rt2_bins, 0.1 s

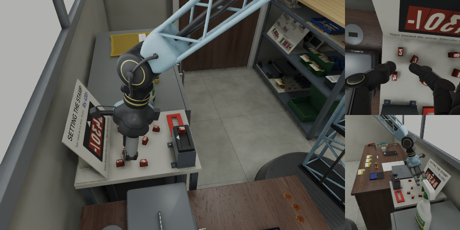R 872 -197 70, 23 -9 -97, -23 -97 4, 25, tips 0 -25 175, 30 125 157, 0 23 178, -30 125 157. Camera 931 253 598, -30 -67 -68, -91 41 -1

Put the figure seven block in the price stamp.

0 134 127 125 130 129 129 213 128 128 128 128 128 128 128 128 128 128 128 128
